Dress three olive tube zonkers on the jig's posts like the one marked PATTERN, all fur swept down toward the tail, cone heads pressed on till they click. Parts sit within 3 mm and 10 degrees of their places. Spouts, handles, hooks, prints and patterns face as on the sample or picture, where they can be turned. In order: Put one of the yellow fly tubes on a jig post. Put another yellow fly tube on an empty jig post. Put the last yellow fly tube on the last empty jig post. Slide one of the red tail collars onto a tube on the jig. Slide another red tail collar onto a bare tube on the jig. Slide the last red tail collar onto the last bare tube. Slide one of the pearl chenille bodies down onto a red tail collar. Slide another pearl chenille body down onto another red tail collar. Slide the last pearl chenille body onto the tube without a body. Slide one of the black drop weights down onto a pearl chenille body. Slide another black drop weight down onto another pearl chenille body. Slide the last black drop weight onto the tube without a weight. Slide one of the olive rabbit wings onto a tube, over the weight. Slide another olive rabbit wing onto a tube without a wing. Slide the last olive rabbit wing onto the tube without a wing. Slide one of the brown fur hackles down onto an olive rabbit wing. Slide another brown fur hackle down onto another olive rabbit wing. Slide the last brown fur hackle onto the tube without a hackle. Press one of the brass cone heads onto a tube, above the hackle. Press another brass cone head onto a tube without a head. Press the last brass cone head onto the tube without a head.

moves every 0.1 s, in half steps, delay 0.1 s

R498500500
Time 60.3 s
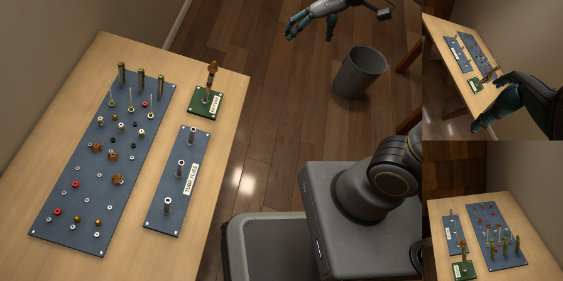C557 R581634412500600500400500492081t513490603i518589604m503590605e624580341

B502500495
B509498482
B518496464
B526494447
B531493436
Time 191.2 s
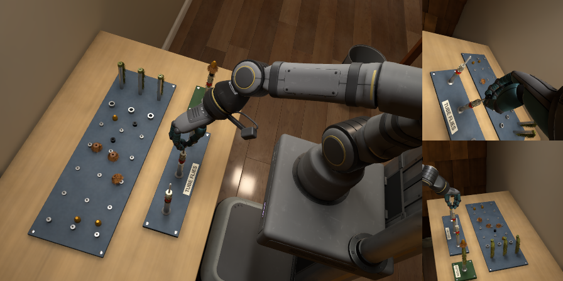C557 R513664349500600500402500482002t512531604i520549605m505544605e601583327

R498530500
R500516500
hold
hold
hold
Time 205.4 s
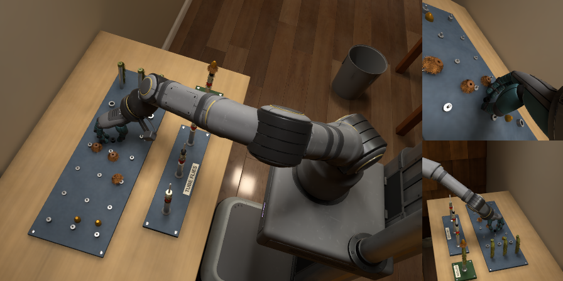C557 R469698370500600500400500500019t513523605i521556606m506555606e546614326

R500500502
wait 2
Rt500505500i499494500m500494500
hold
Rt500505500i500493500m500494500
Rt500505500i500493500m500494500
Rt500505500i500493500m500494500
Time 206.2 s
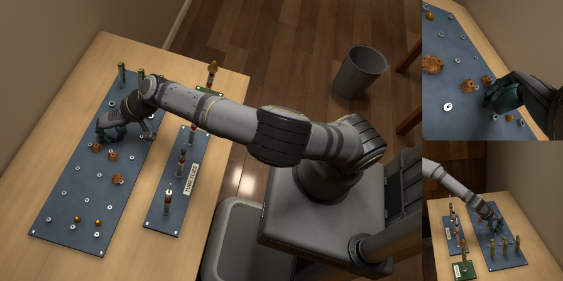C557 R469698370500600500400500500009t513528605i520550606m506550606e546614326

Rt500500499i500493499
Rt500505498i499497498m500498498
Rt501509497i499497498m499498498
Ri499499499e501492508
Rt501509498i499497499m500497499e505478524
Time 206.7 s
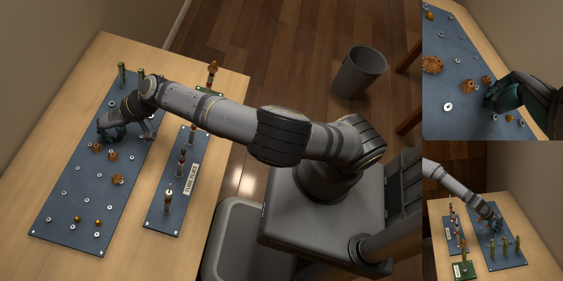C557 R469698370500600500400500500004t512529604i520545606m506546605e546614326

Ri499496499m500496498e508466539
Re510462549
R500486500500498500500
R502464498
R511434487500496500500
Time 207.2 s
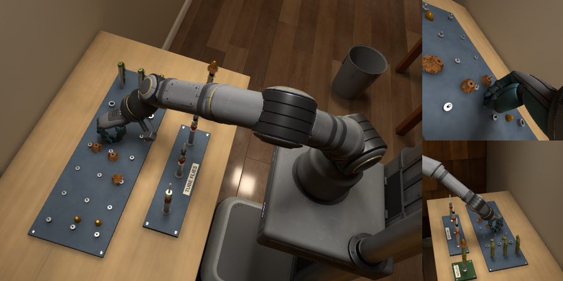C557 R469698370500600500400500500003t513530605i521546606m505546605e547608333

R523406473500496500500
R537392456500494500500
R552392440500492500500
R560398427500490498500
R567406418500490498500
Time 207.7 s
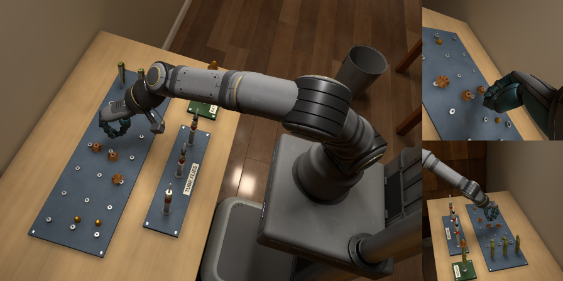C557 R474681364499600500400499497003t513530605i521546606m505546605e558598329

R571414414500488498500
R574422409500490498500
R573432411500490498500e620450527
R569442416498490498500e610462532
R566454422498492498500e596476515
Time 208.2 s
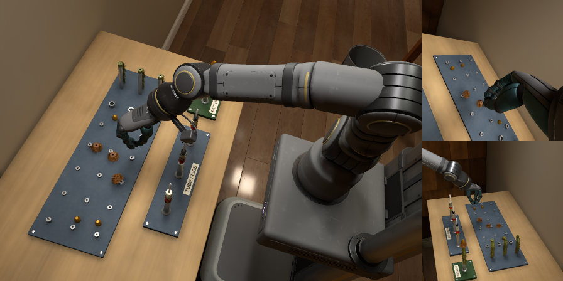C557 R488664347499600501401500489003t513530605i521546606m505546605e581586328

R569460418500492498500e591496472
R573462411500492498500e594514437
R567472416500492500500
R555484431
R535498456e544510479
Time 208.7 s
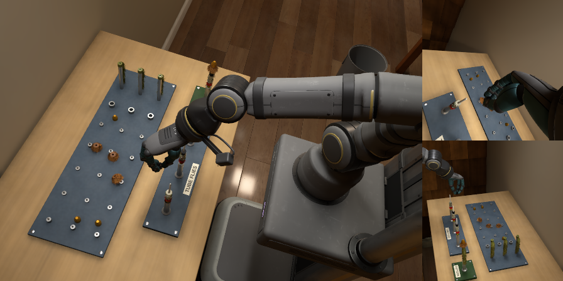C557 R502656330500600501401500484003t513530605i521546606m505546605e600584323

Re521504494
hold
hold
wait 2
R500504502
R500508502
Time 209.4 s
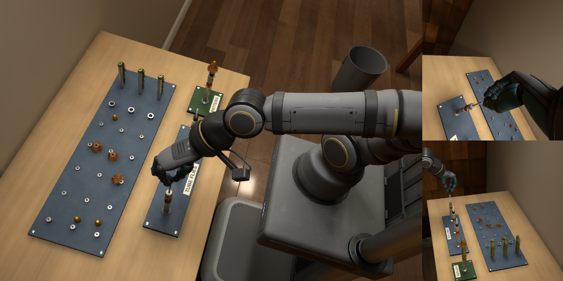C557 R506656324500600500401500483003t513530605i521546606m505546605e606586321

R500512502
R500514500
R498516502
R498516502i498495498m500497499
R498516502
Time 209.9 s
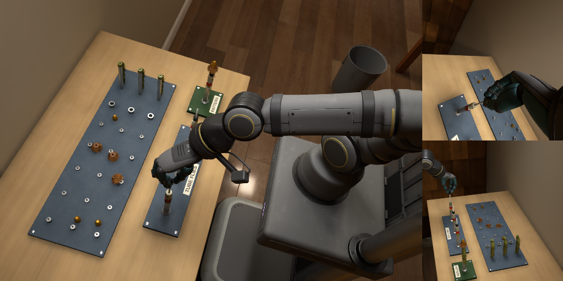C557 R506658324500600500401500483003t513530605i521546606m505546605e605585321

R500514502
R500514502
R500512502t501507498
Rt501505499i500496499m500497499
R498504500
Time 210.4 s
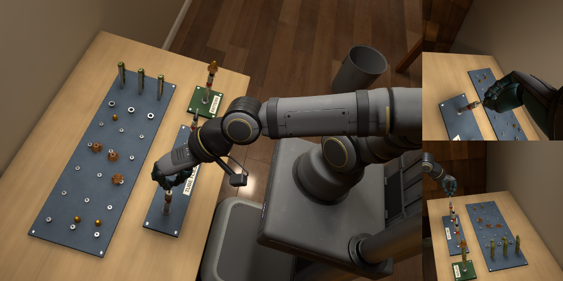C557 R506661324500600500401500483004t513530605i520546606m505547606e604585323

Rt501506498
Rm500498499
hold
R500502502
R500516502
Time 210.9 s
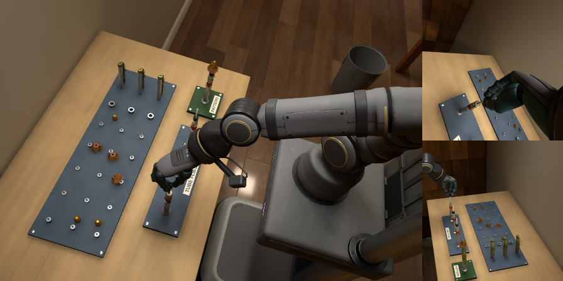C557 R506662324500600500401500483004t513530605i521545606m506547606e603585323

R500534502
R498544504
R498544504
R498532502
hold
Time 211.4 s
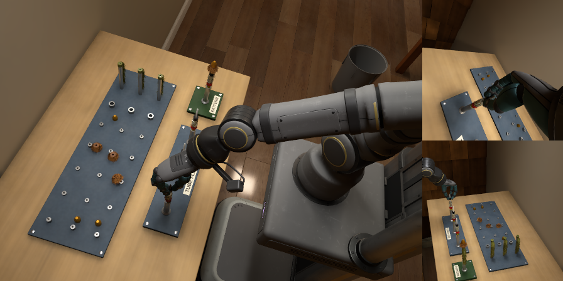C557 R506667324500600500401500483004t513530604i521545606m506547606e600583327

hold
hold
hold
R500500502t500503499i499498499m500498499
R500502502t500501500i500499500m500499500
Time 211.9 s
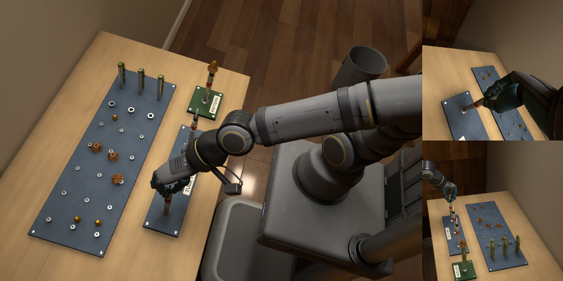C557 R506670324500600500401500483004t513530604i521546606m506547606e599583329

Rt500499500i500501500m500501500
Rt500499500i500502500m500502500
Rt500498500i500503500m500503500
R498496502t500497500i500503500m500503500
R498478502t500493500i500510500m500508500
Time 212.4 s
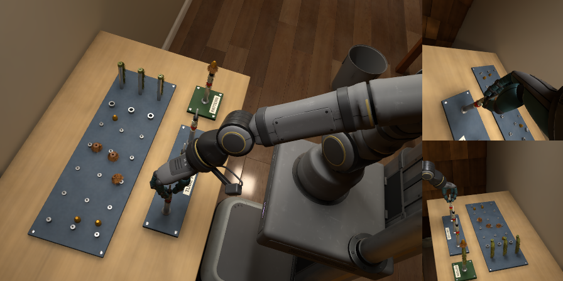C557 R506670324500600500401500483009t512527605i521548606m506550606e599583329

R499456506t500496499i499508499m500506499e525510469
R496442519i499505499e527510469
R490438537e514506484
R480452573e490494517
R470466606t500500501e467484550
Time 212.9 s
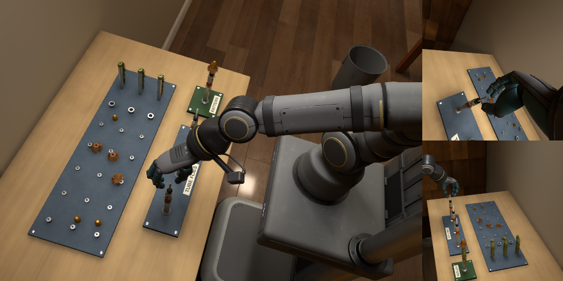C557 R505661327500600500402500483020t513523604i520556605m506556605e602584325

R462482631e452480578
R460492641e449482600
R460498643
R460502643500498500500
R460504643
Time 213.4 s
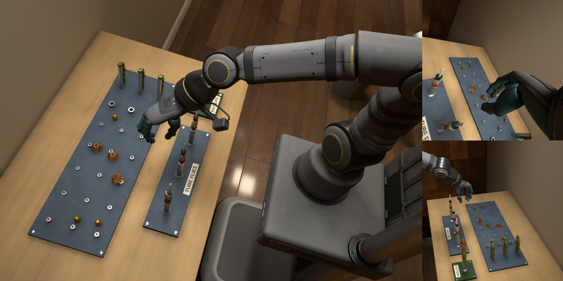C557 R498658352500600500402500483020t512523605i520556605m506556605e594581339

R460506643
R460510645
R460514643
R462518643
R462522641
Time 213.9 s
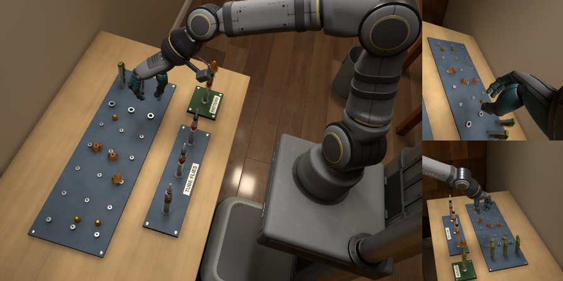C557 R490660380500600500402500482020t512523605i520556605m506556605e587585366

R461528639
R463534635
R470542612
R479544583
R487532548
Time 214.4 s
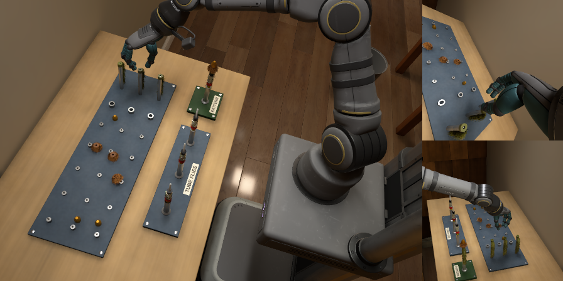C557 R483666406500600500402500482020t512523605i520556605m506556605e578596384

R495518523
hold
hold
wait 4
R500498498
hold
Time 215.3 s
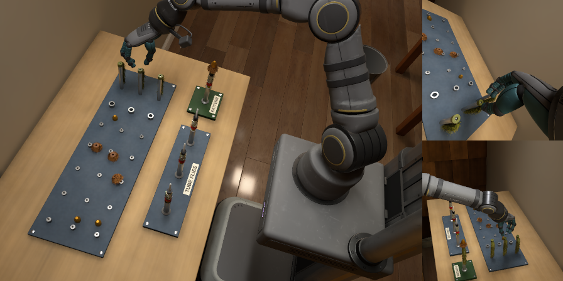C557 R482669411500600500402500482020t512523605i520556605m506556605e576600388

hold
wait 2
R500512500
R500524500
R500532502
R500532502
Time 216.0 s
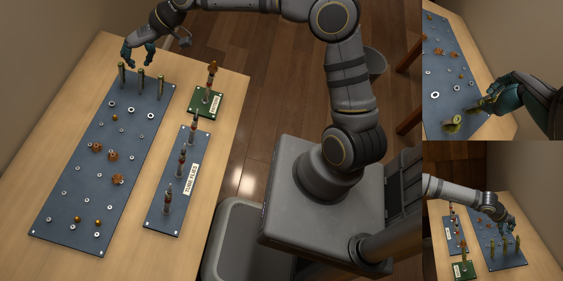C557 R482670410500600500402500482020t512523605i520556605m506556605e576601388

R500528502
R502524500
R500516500
hold
hold
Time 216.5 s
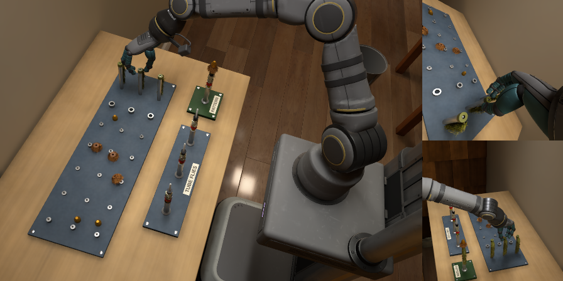C557 R482676410500600500402500482020t512523605i520556605m506556605e575602389

R500500500
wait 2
Rt500506500i500495500m499495500
hold
Rt500506500i500495500m500495500
Rt500506500i500495500m500495500
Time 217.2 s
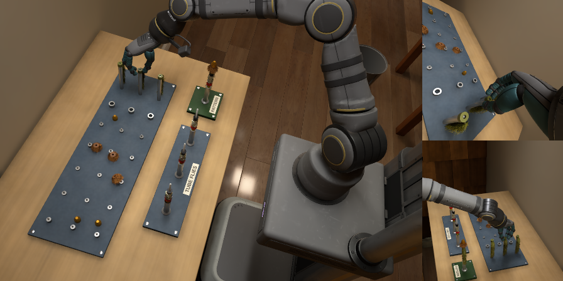C557 R482676410500600500402500482012t513527605i520552605m505552605e575602390

Rt500501499i500495500m500495500
Ri500495500m500495500
Rt500500499i500494500m500499500
Rt500502500i500496500m500499500
Rt501507499i499499499m500498499
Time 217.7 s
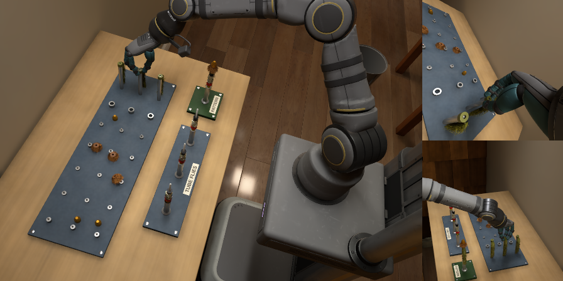C557 R482676410500600500402500482006t512527605i520545606m505547606e575602389

Rt501509498
R500488500t501507498
R500466500t501507498i500497499m500496498
R500430500
R500396500t500506499i499496499
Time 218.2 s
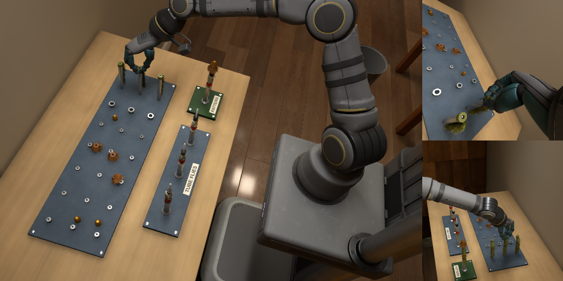C557 R482674410500600500402500482004t513530605i520546606m506547605e575602389

R502378500
R504376498
R518392480
R543416453
R570440426
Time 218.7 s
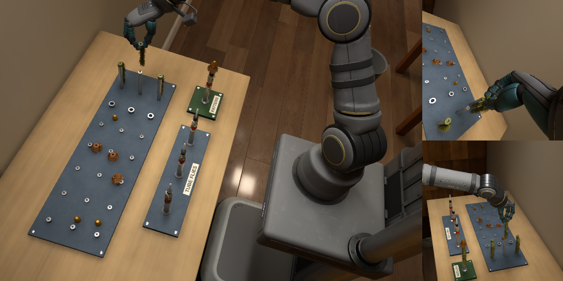C557 R484651409500600500402500482004t512530605i520546606m506547605e578596383

R590460407
R599478398t501507498
R603492394t501508497
R603504394i499496498
R601514394m499496498
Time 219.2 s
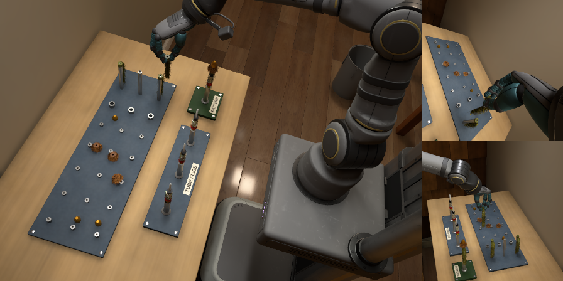C557 R501644391499600500402499482003t513530605i520546606m506547605e591583362

R592524405e504514306
R579534419e509524348
R558546443498500500500e511522404
R532558466
R515554486
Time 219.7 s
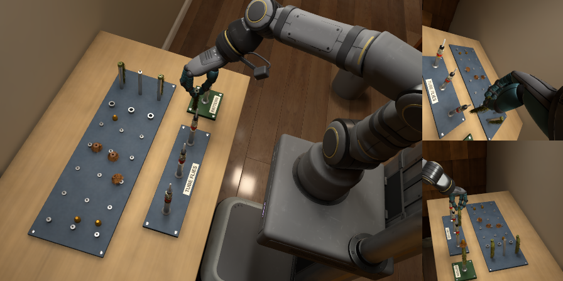C557 R518650374500600500402500482003t513530604i520546605m505546605e594583327

Rt501506498i500497499m500497499
hold
hold
Rm500497499
hold
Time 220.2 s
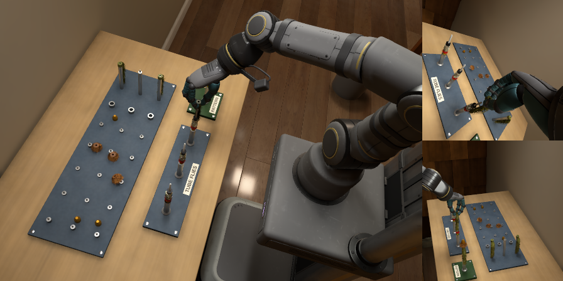C557 R519656373500600500402500482003t513530604i520546605m505547605e594583327

hold
hold
R498502502
R498502504
hold
hold
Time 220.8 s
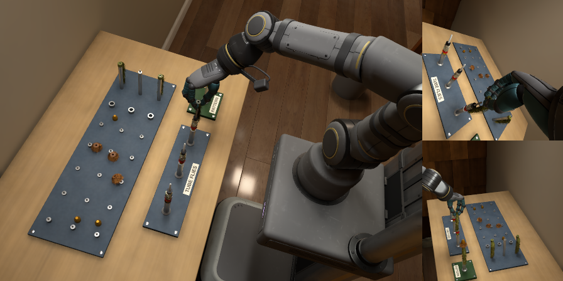C557 R519656373500600500402500482003t513530604i520546605m505547605e594583327

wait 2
R500502500
R500506500
R502510498
R502514498
R502514498
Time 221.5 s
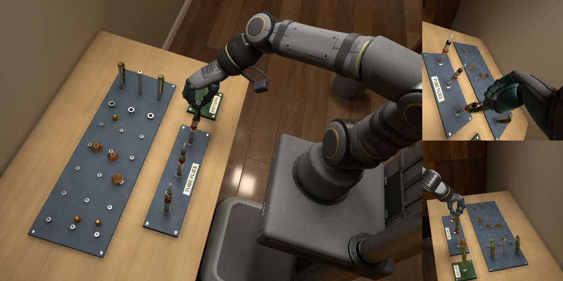C557 R519657373500600500402500482003t513530604i520546605m505547605e594583328

R500516500
R500516500
R500516502
R500516502
R498514502
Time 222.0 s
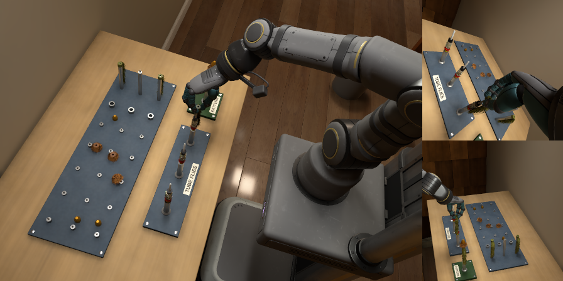C557 R519660372500600500402500482003t513530604i520546605m505547605e594583329

R498514500
R498514500
R500516500
R500516502
R500516502
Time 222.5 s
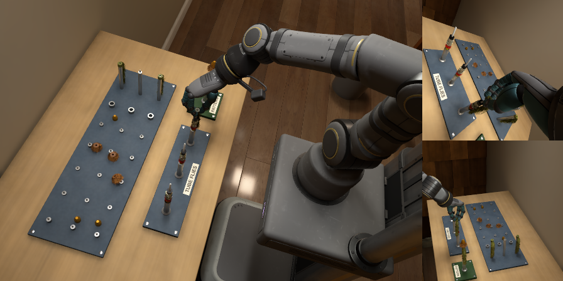C557 R519663372500600500402500482003t513530604i520546605m505547605e594582331

R498516502
R498516500
R498516500
R500514502
R500512502
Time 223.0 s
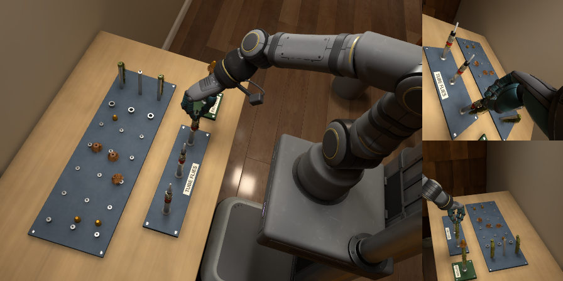C557 R519667372500600500402500482004t513530604i520546605m505547606e594582334

hold
hold
hold
Rt500506499
Rt500503500i500499500m500498500
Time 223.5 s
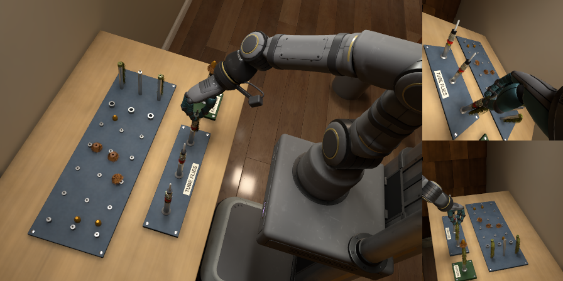C557 R519668372500600500402500482004t513530604i521546605m505547606e594581335

R498502500t500500499i500501500m500501500
Rt500499500
Rt500499500i500502500m500502500
Rt500498500i500502500m500502500
R500496502t500497500i500503500m500504500
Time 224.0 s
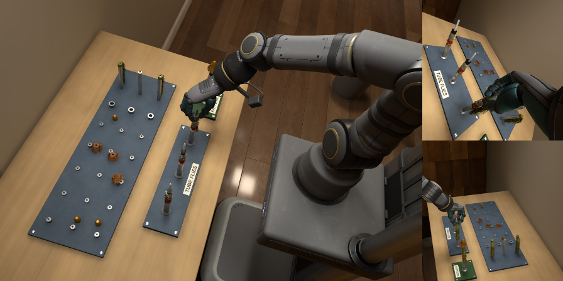C557 R519668372500600500402500482008t512528605i521548605m505549606e594581335

R500480502t500494500i500507500m500507500
R500460502t500496500e500508464
R496438504i499505500e499510454
R491428513
R474438537m500500499
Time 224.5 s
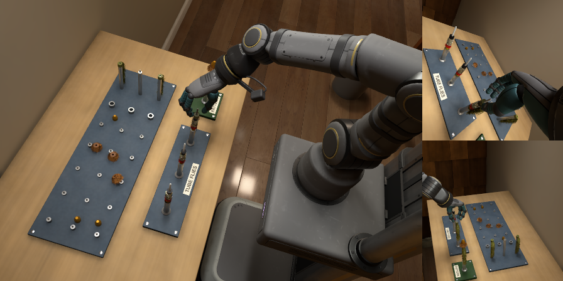C557 R519662373500600500402500482020t512523605i520555605m505556606e594582331

R457458565
R440484589
R431500604
R428514609
R426524611
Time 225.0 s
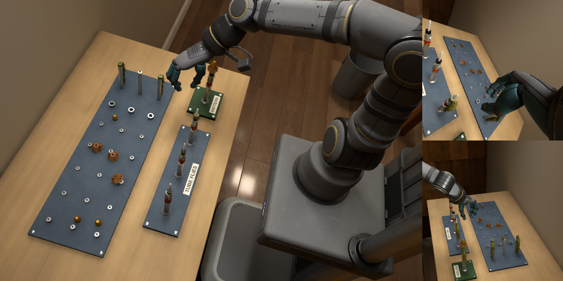C557 R510656386501600499402501482020t512523605i520556605m505555605e593580346

R427542605
R432556596
R448564574502502500500
R465562548
R483544524
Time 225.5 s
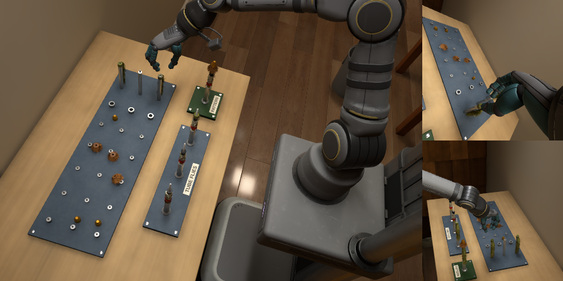C557 R497664405500600499402500482020t512523605i520556605m505555605e588589379

R493524509
hold
hold
hold
hold
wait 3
